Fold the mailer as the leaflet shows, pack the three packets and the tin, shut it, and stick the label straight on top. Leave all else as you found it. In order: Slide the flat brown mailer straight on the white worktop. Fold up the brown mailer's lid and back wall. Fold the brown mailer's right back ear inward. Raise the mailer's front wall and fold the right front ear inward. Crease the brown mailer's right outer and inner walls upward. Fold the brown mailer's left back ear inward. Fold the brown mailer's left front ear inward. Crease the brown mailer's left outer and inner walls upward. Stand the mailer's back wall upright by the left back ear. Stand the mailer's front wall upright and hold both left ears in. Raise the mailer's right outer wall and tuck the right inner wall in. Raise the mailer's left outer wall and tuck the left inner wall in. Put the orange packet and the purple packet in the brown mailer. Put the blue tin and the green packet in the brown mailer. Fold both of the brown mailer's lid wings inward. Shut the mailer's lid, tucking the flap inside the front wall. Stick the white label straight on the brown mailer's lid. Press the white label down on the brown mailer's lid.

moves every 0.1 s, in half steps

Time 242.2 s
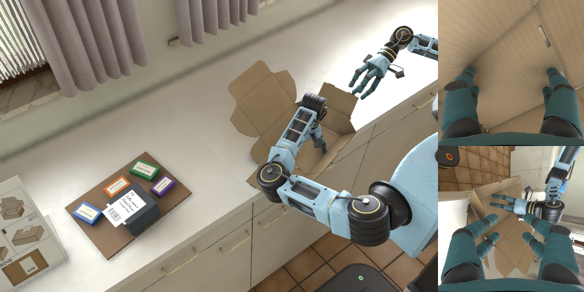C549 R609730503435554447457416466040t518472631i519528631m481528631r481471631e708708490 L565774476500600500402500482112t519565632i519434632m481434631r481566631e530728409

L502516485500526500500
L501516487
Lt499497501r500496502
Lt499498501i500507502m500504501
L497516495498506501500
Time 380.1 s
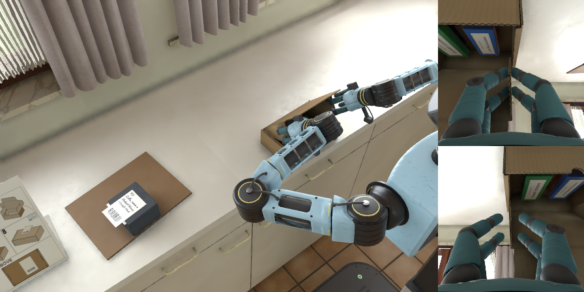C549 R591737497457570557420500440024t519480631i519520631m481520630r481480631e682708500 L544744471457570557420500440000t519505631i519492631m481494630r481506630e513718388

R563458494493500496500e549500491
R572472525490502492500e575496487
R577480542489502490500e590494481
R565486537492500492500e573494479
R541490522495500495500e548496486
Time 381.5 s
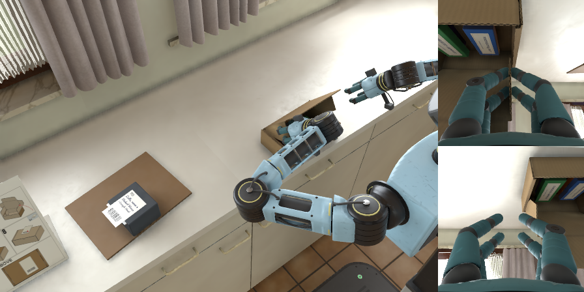C549 R606731502461576552420500440024t519480631i519520631m481520630r481480631e698707497 L544744471457570557420500440000t519505631i519492631m481493630r481506630e513718388

hold
hold
R502478499492476486500t500492500i500508500m500508500r500492500
R504456501487452472500t500480500i500520500m500520500r500480500
R505436503480432464500t500479500i500521500m500521500r500478500
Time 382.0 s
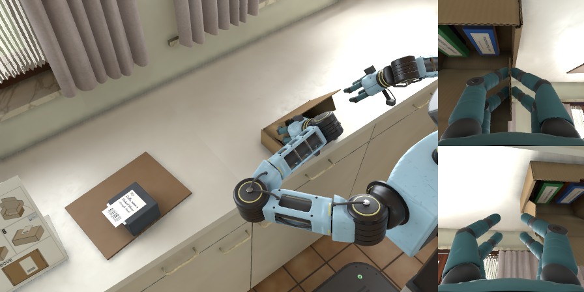C549 R606729503461580546427503432038t519472631i519527631m481526631r481474631e698706497 L544744471457570557420500440000t519505631i519492631m481493630r481506630e513718388

R502430501478424462500m500516500r500484500
R501428502477420460500
R500428500477420460500
R495430497479420460500
R484438488484420461500i500501500e415440508
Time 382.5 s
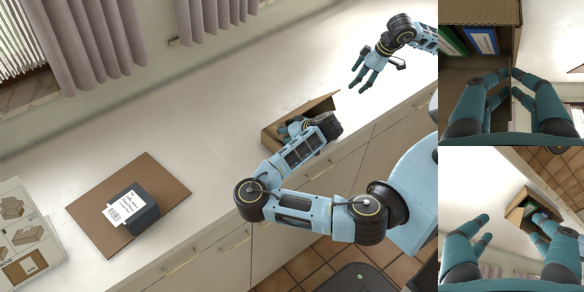C549 R606715503470595512474504404068t519458631i519542631m481542631r481458631e689700499 L544744471457570557420500440000t519505631i519492631m481493630r481506630e513718388

R457454464495420466500e409426499
R429470440505420472500e402414488
R408480423512422476500e391412477
R397486415515422478500e384416466
R394492412515424479500e379428457
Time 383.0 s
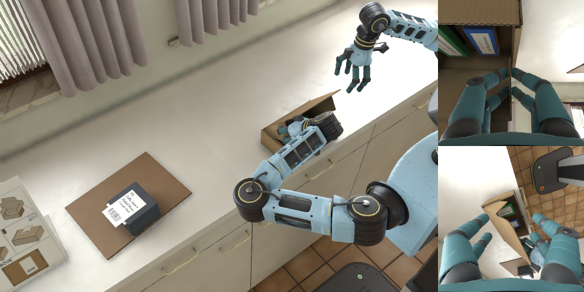C549 R592709492489599501531505405068t519458631i519542631m481542631r481458631e669684496 L544744471457570557420500440000t519505631i519492631m481493630r481506630e513718388

R394496412514430484500e379438447
R395510414512450489500e388454444
R400524418e398476448
R417540427e420494461
R442550436
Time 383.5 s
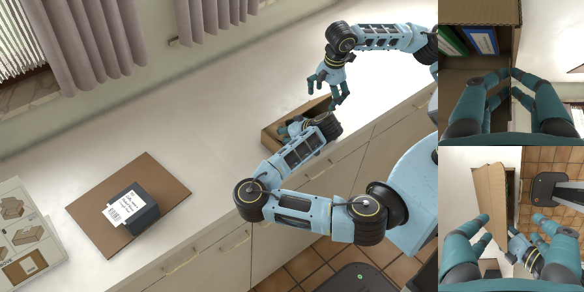C549 R572711475497600505560506420068t519458631i519542631m481542631r481458631e646675486 L544744471457570557420500440000t519505631i519492631m481493630r481506630e513718388

R472550447
R494544460
R506528474
hold
hold
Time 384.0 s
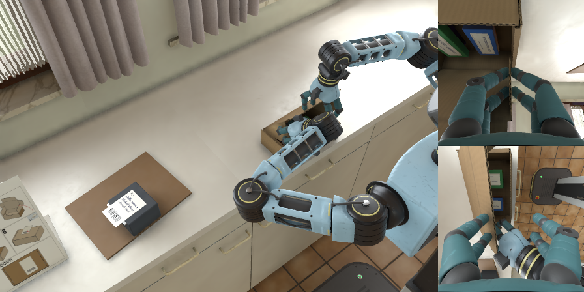C549 R568719468496600506560507420068t519458631i519542631m481542631r481458631e643676485 L544744471457570557420500440000t519505631i519492631m481493630r481506630e513718388

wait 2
Lt500486493i500524485m500521488r500479488
Lt500495498i500509496m500507497r500493497
Lt500501500i500499500m500499500r500501500
Lt500503500i500497500m500497500r500503500
Lt500504500i500495500m500495500r500505500
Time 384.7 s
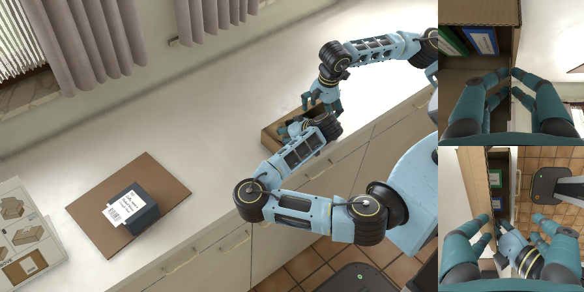C549 R568719467496600506560507420069t519457631i519542631m481542631r481457631e643676485 L544744470457570557420500440001t519507631i519490631m481491631r481508630e513718388

Lt500514499i500487500m500487500r500514500
Lt500515499i500490500m500489500r500512500
Lt500511499m500493500r500508500
Lt500503500i500498500
Lt500499500
Lt500498501r500500501
